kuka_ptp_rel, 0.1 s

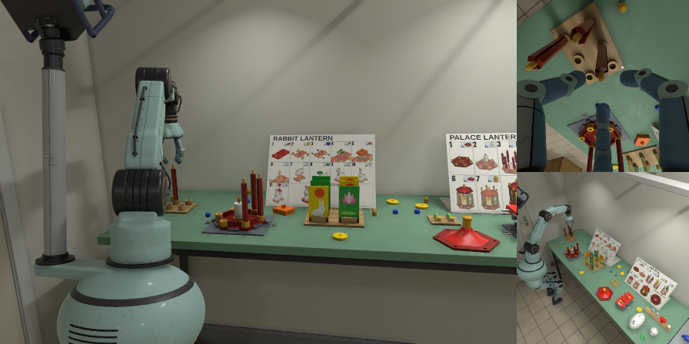R joints -20 29 64 -4 77 77, 541 193 994, -1 -1 -100, 55 -84 0, 45, tips 0 -30 146, 27 15 146, -26 16 146. Torso joints 178. Base. Camera -892 -522 1274, 95 24 -21, 24 -97 -4

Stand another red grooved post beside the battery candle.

PTP_REL {A1 -0.08, A2 0.35, A3 -0.59, A4 -0.02, A5 0.26, A6 0.07}
GRIP(45.5)
